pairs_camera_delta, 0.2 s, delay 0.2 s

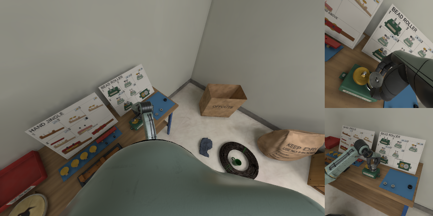R -187 58 869, 2 56 83, -63 -64 44, 51, tips 20 20 149, 30 90 150, 8 89 150, -14 51 67. Camera 841, 0 -57 -82

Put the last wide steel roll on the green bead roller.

position x=+0 y=-3 z=-5 grip=+2 thumb thumb_x=+0 thumb_y=-1 thumb_z=+0 index index_x=+0 index_y=+1 index_z=+0 middle middle_x=+0 middle_y=+1 middle_z=+0 ring ring_x=+0 ring_y=-1 ring_z=+1
